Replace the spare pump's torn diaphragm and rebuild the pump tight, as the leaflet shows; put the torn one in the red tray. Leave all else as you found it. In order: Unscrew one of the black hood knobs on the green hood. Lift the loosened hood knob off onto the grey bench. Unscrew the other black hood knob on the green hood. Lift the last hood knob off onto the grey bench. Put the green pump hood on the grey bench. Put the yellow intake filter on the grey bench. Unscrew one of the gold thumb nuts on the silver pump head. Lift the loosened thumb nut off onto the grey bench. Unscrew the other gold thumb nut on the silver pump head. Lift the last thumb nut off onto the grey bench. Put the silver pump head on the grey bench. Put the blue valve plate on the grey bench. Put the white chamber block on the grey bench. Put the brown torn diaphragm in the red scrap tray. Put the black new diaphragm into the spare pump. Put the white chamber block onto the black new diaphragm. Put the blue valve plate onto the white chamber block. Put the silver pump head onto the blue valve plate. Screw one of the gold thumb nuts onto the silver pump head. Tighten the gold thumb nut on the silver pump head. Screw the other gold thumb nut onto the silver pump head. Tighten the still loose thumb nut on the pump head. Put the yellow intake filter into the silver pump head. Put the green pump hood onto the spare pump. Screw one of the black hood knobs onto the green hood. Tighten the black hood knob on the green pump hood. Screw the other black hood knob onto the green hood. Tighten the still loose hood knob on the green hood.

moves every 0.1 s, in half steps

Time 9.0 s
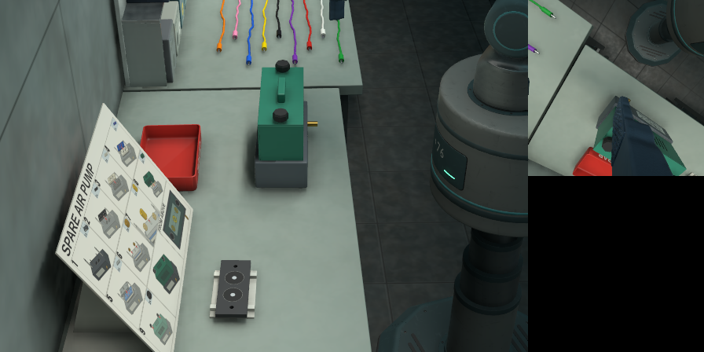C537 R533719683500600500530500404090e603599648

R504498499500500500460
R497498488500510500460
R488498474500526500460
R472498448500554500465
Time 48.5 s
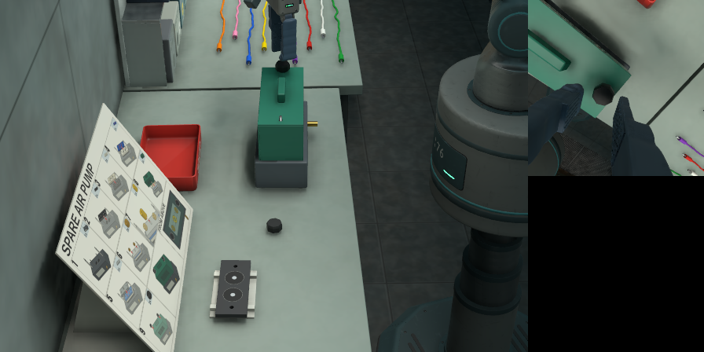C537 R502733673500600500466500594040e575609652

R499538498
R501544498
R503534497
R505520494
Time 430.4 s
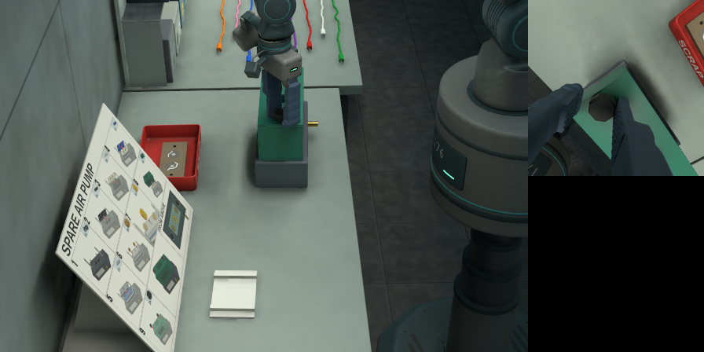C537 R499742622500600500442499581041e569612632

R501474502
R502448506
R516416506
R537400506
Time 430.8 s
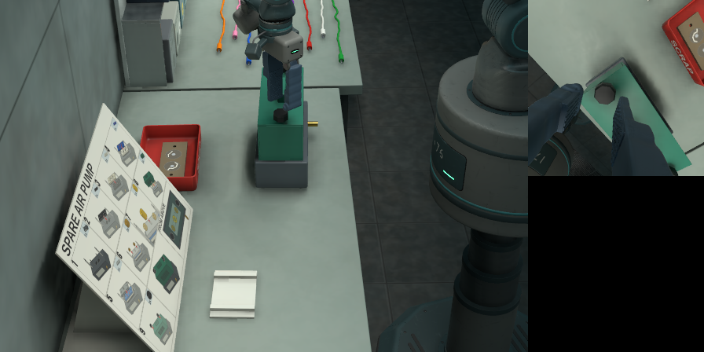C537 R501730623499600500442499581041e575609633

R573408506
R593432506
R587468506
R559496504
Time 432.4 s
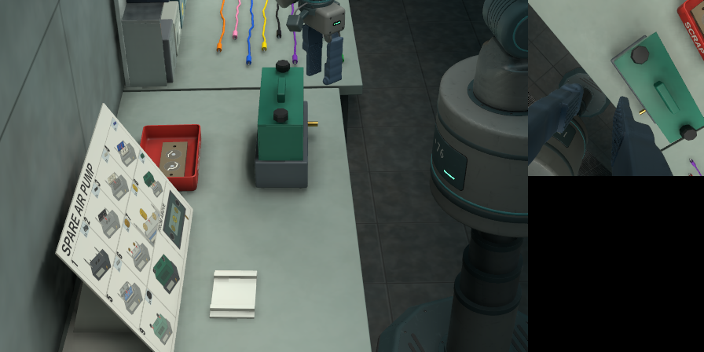C537 R519720625500600500442499581041e597600635

done
